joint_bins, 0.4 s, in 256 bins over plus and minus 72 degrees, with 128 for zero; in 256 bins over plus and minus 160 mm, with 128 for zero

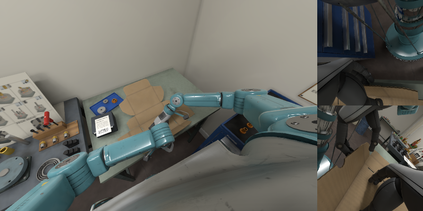R joints 47 50 -74 97 91 -49 -63, 372 -168 17, 1 1 -100, -6 100 1, 85, tips 15 -2 125, 21 95 127, 4 100 125. L joints 48 -7 -89 93 35 -90 -40, 282 -107 53, 54 29 -79, 49 66 57, 38, tips 15 -19 124, 21 -74 125, 4 -70 124. Torso joints 366. Base. Head -26 52. Camera 116 -32 615, 55 -27 -79, -43 -90 0

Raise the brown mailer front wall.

131 127 129 128 128 125 131 209 128 125 128 128 130 127 128 129 128 127 128 127 127 127 129 128 103 128 128 128 128 128 128 128 126 129 128 128 128 128 128 128
